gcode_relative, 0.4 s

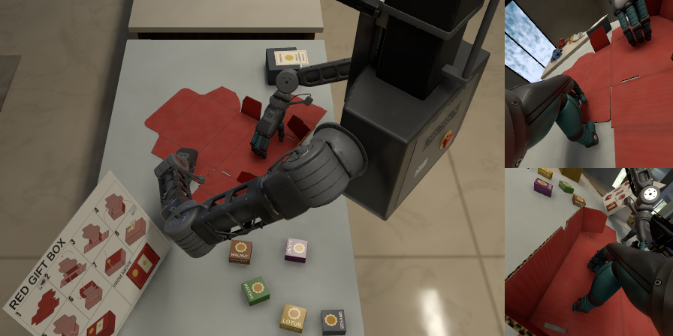R 436 -127 16, -6 1 -100, -2 100 1, 75, tips 17 -2 124, 21 91 125, 5 85 124, -12 91 122. L 563 108 1, 10 -14 -98, -50 85 -17, 27, tips 14 -17 107, 16 -75 108, 6 -43 74, -10 -40 66. Base. Camera -320 872 1416, 41 -49 -77, -76 -65 1

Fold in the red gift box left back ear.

T1 G91 G1 X0.2 Y0.2 Z-0.5 A0.0 B0.0 C0.0 S72.4
T1 M100 (thumb) -2.0 2.7 -1.1
T1 M100 (middle) -1.6 4.3 -0.5
T2 G91 G1 X0.8 Y-5.3 Z21.5 A0.0 B0.0 C0.0 S25.3
T2 M100 (thumb) 2.1 -0.1 -0.8
M100 (base) 0.1 0.0 -0.1
